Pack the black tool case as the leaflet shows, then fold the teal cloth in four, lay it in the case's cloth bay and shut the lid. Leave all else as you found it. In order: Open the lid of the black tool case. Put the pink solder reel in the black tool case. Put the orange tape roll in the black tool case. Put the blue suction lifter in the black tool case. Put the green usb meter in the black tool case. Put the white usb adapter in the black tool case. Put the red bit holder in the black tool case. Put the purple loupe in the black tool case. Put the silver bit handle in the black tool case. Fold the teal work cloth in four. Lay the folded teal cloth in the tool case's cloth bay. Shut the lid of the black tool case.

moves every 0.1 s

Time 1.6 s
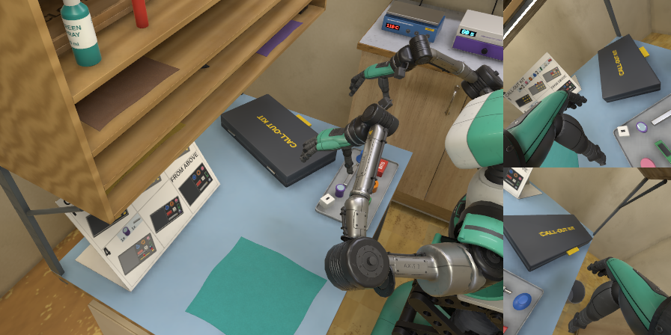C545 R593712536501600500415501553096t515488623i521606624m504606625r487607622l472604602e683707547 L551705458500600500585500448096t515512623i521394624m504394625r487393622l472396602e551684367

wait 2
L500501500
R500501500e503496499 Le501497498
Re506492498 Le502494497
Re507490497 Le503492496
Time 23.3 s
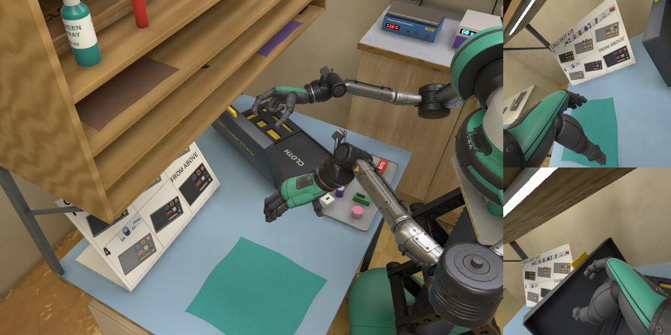C545 R514708502445547430418485555062t515508624i524585626m506586625r490540566l479539560e641711530 L526705416500600500600500493096t515512623i521394624m504394625r487393622l472396602e580647335

R531518474515471492500t500512500i500489500m500488500
R531516475516470492500t500504500i500499500m500498500r500500499l500500499
R533517474517470495500t501514498i499495499m500494499r500500498l500500498
R535519471517470498500t500501500i500497500m500497500r499500500l500501500
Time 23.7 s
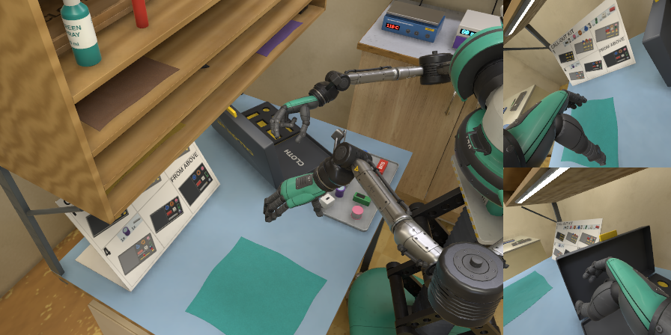C545 R529716491482567429402484511040t516522624i523577625m506577625r490540565l479539559e643693548 L526705416500600500600500493096t515512623i521394624m504394625r487393622l472396602e580647335

R535519470518469500500t500505500i500495500m500495500l500501500
R534517470518469501500t499496500i501499500m500499500r500500501l500500501
R534516470518469503500t500498500
R534516470518469506500i500501500
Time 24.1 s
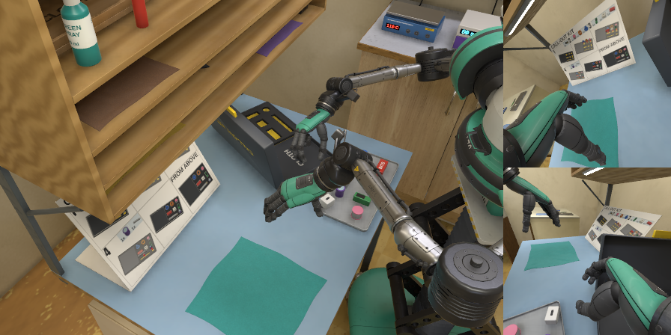C545 R545725478508585447409485462041t515519624i524575625m506575625r490540566l479539560e640691549 L526705416500600500600500493096t515512623i521394624m504394625r487393622l472396602e580647335

R535516470517470508500
R537517469515470510500
R538519469513470512500
R538520470511470513500
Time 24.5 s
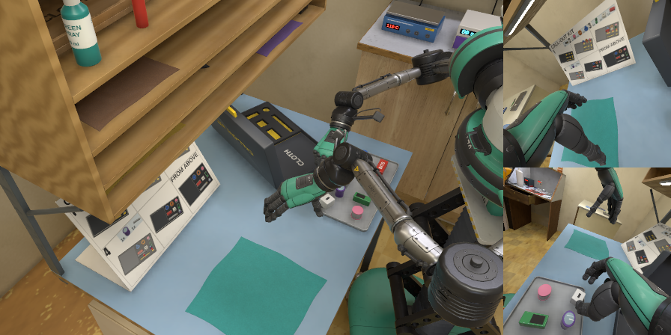C545 R562733466511595472438485423041t515519624i524575625m506575625r490540566l479539560e638692548 L526705416500600500600500493096t515512623i521394624m504394625r487393622l472396602e580647335

R538518470510470514500
R537516471508471515500
R530515477505476513500
R522513484502483509500
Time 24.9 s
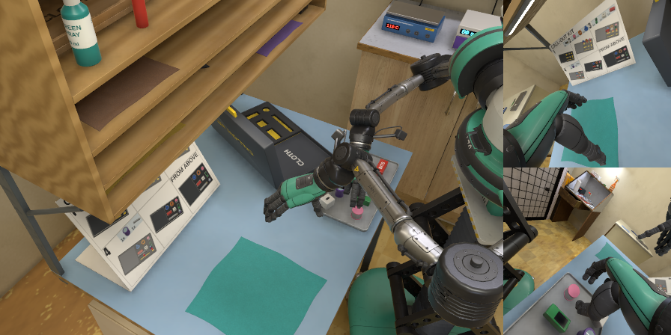C545 R576740455499599485476485404041t515519624i524575625m506575625r490540566l479539560e638695546 L526705416500600500600500493096t515512623i521394624m504394625r487393622l472396602e580647335

R512508492501491505500
hold
R500500499
hold
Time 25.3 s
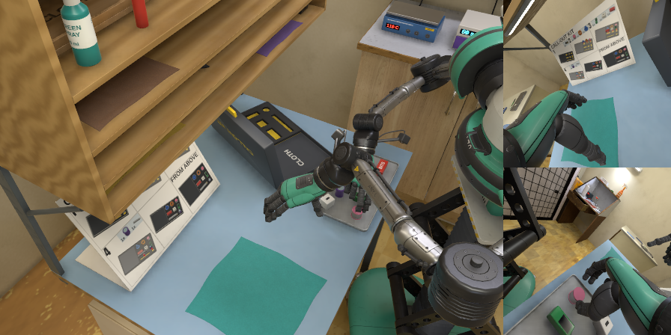C545 R578742454497599485482485403041t515519624i524575625m506575625r490540566l479539560e639696545 L526705416500600500600500493096t515512623i521394624m504394625r487393622l472396602e580647335

hold
hold
R497509499
R495518498
R495520499
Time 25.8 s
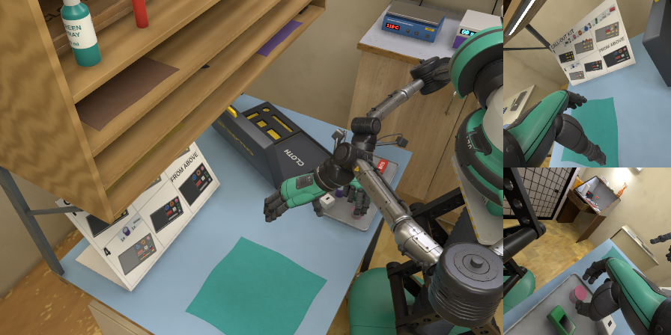C545 R577746453497599485482485403041t515519624i524575625m506575625r490540566l479539560e638698544 L526705416500600500600500493096t515512623i521394624m504394625r487393622l472396602e580647335

R497517500
R500510500
hold
hold
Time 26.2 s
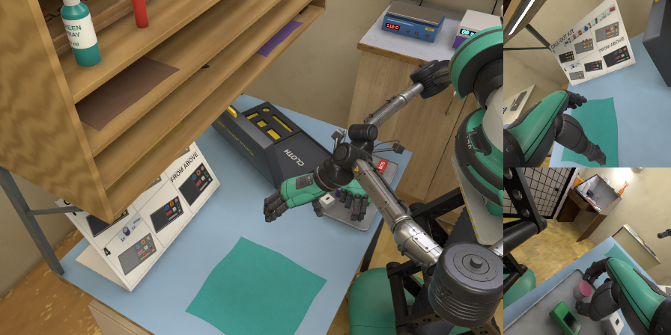C545 R576750453497599485482485403041t515519624i524575625m506575625r490540566l479539560e639699542 L526705416500600500600500493096t515512623i521394624m504394625r487393622l472396602e580647335

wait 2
Rt500502500i500498500m500498500
Rt500508500i500492500m500492500
Rt500512500i500488500m500489500
Rt500511500i500489500m500490500
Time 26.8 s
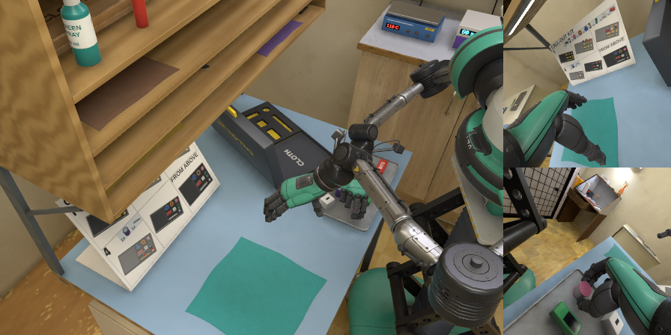C545 R576750453497599485482485403025t515526624i524567626m506566625r490540566l479539560e639699542 L526705416500600500600500493096t515512623i521394624m504394625r487393622l472396602e580647335

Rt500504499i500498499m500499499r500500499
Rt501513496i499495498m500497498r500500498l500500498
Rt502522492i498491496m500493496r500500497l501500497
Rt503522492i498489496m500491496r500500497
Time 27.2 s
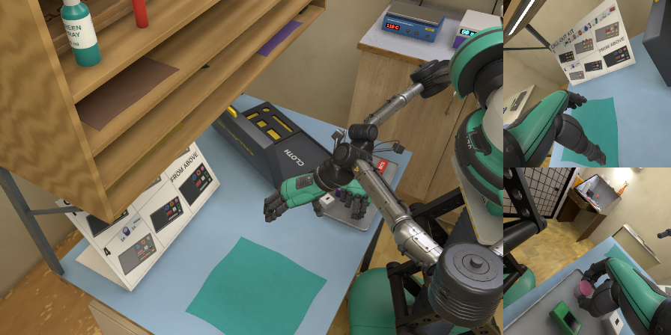C545 R576750453497599485482485403022t515530623i524567625m506565624r490540564l479539557e639699542 L526705416500600500600500493096t515512623i521394624m504394625r487393622l472396602e580647335

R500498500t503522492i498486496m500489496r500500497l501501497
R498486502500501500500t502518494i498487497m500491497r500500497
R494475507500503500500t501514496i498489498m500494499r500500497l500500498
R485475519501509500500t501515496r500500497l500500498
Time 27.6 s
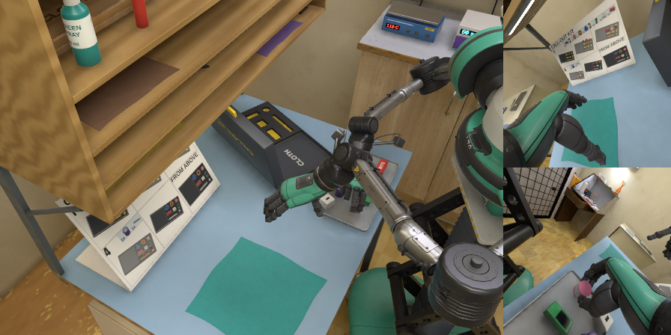C545 R574743456497599485478485404022t515529624i524567625m506564624r490540560l479540554e638697544 L526705416500600500600500493096t515512623i521394624m504394625r487393622l472396602e580647335

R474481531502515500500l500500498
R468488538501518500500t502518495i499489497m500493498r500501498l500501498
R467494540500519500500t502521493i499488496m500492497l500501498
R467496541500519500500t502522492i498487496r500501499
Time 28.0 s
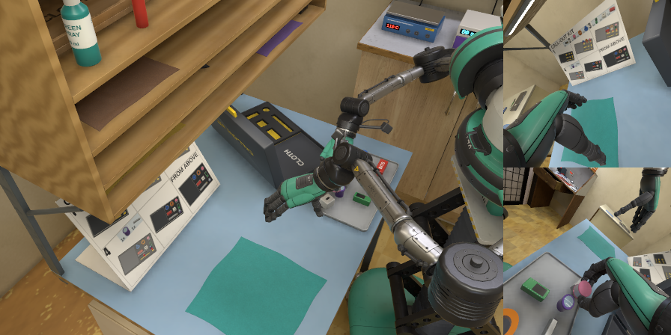C545 R560739472493599488452486413021t515529624i524566625m506564625r491540558l479541552e640690549 L526705416500600500600500493096t515512623i521394624m504394625r487393622l472396602e580647335

R466495541500519500500t503523492m499491496r499501499l500501499
R466497541499519501500
R466500541499519501500m500491496r500501499
R467502541500520501500
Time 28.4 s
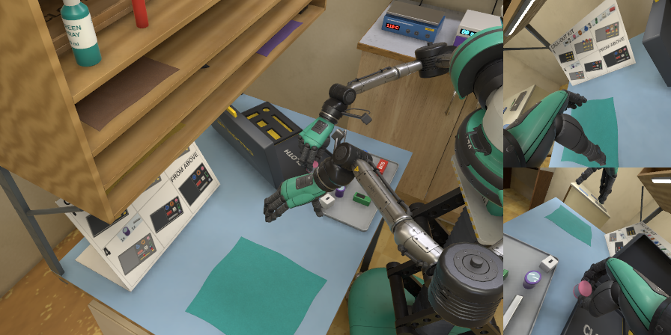C545 R545739491490599489430485431021t515529624i524567625m506564624r490542557l478542551e640688551 L526705416500600500600500493096t515512623i521394624m504394625r487393622l472396602e580647335

R466502541500520501500
R466501541500519501500i498486496r499502499
R466500541500519501500
R466499541500520501500
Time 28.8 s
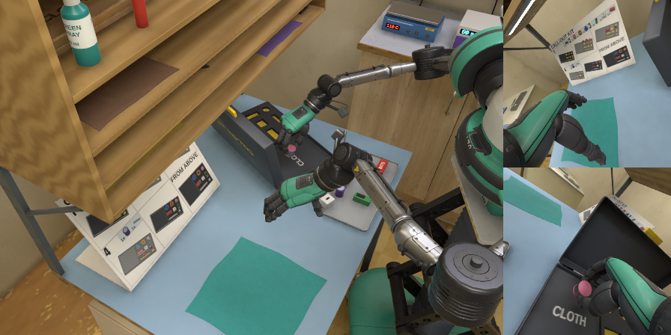C545 R530739509486599492413484454021t515529624i524567625m506564624r490543556l478542551e637689550 L526705416500600500600500493096t515512623i521394624m504394625r487393622l472396602e580647335

R466498541501520500500
R466498540501519500500
R466500541501519501500
R466502541501520501500
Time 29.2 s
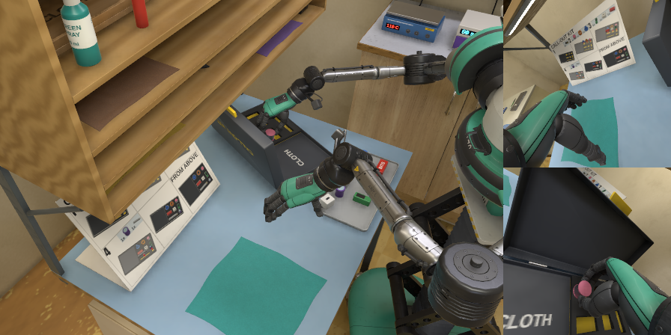C545 R515740527485599496403485481021t515529624i524567625m506564624r490543556l478542551e630692546 L526705416500600500600500493096t515512623i521394624m504394625r487393622l472396602e580647335

R465503541501520500500
R465503541501520500500
R466502540501520501500
R466499540501519501500
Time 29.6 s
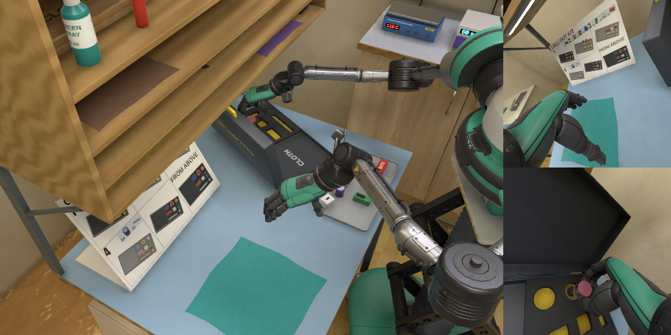C545 R500741545485599501402485511021t515529624i524567625m506564624r490543556l478542551e617694539 L526705416500600500600500493096t515512623i521394624m504394625r487393622l472396602e580647335

R467497539501518501500
R476503528501514501500
R486511515501508501500
R493510506501504500500
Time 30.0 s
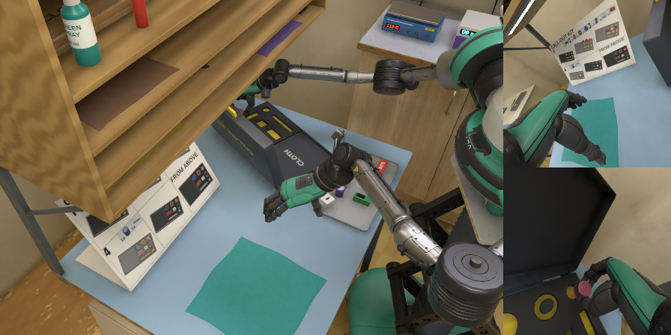C545 R491744556485599503405485528021t515529624i524567625m506564624r490543556l478542551e604690532 L526705416500600500600500493096t515512623i521394624m504394625r487393622l472396602e580647335

R497503502
Rt502520494i498488497m500494498
R500499499501500501500t502515495i499490497m500496498
Rm500496499
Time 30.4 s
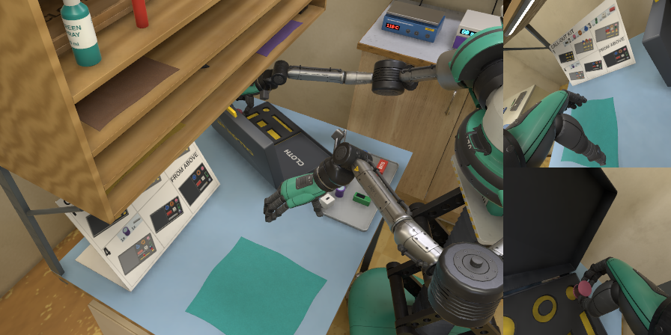C545 R490744556485599504405484528022t515529624i524567625m506564624r490543556l478542551e603690531 L526705416500600500600500493096t515512623i521394624m504394625r487393622l472396602e580647335

hold
Ri498490497
R500502500
R499504499t502516496m500494498
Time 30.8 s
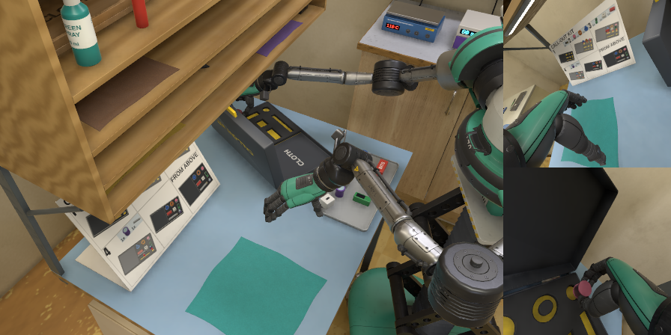C545 R490745556485599504405484528022t515529624i524567625m506564625r490543556l478542551e603690531 L526705416500600500600500493096t515512623i521394624m504394625r487393622l472396602e580647335

R498504498
R498504498t502517495i498489497
R498505498
R498504498
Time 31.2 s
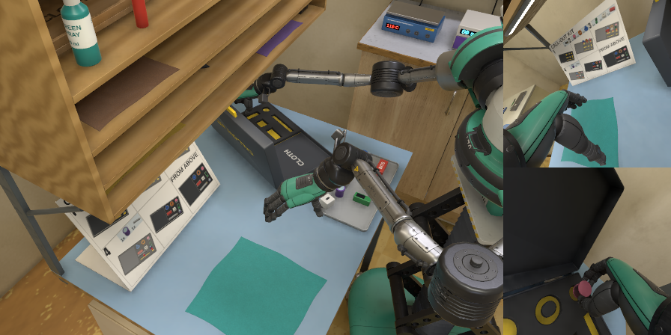C545 R489747555485599504405484528022t515529624i524567625m506564625r490543556l478542551e601690529 L526705416500600500600500493096t515512623i521394624m504394625r487393622l472396602e580647335

R499504499
R499504499
R499504499
R500504500
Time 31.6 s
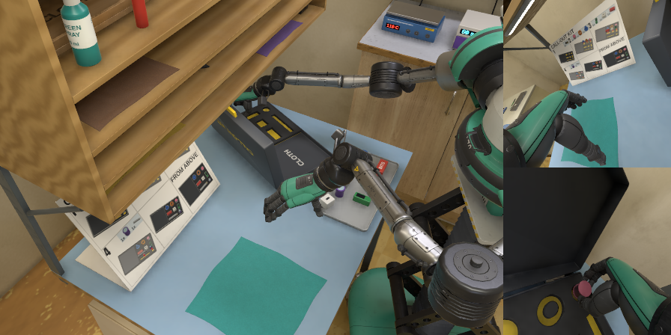C545 R489749555485599504405484528022t515529624i524567625m506564625r490543556l478542551e600690528 L526705416500600500600500493096t515512623i521394624m504394625r487393622l472396602e580647335

R500503500
R500503500
R501504500
R500505501t503520493i498488496m499494497
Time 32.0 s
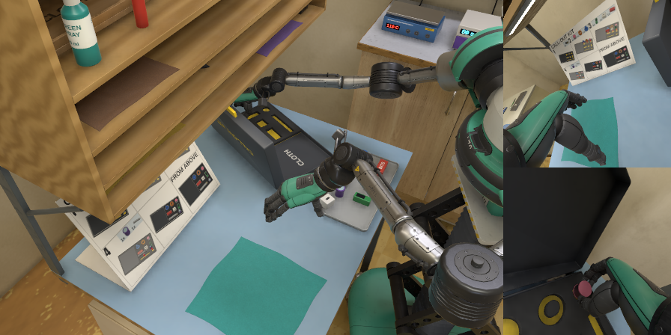C545 R489750555485599504405484528021t515529624i524566625m506564624r490543556l478542551e600690527 L526705416500600500600500493096t515512623i521394624m504394625r487393622l472396602e580647335

R500506501t503522492i498487496m499492497
R500506501t503524492i498487496
Rm500494498
R499501501500500500500
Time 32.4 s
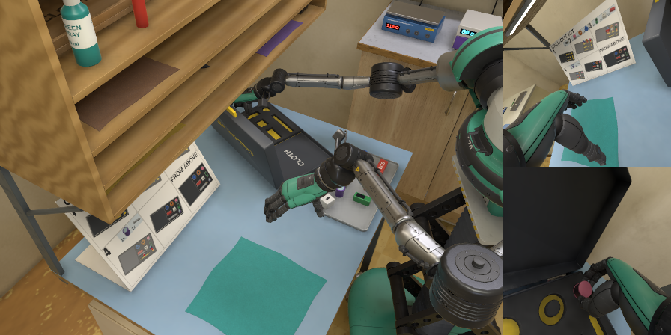C545 R489750554484599505405484528021t515528624i524566625m505563624r490543556l478542551e600690527 L526705416500600500600500493096t515512623i521394624m504394625r487393622l472396602e580647335

hold
hold
hold
hold
hold
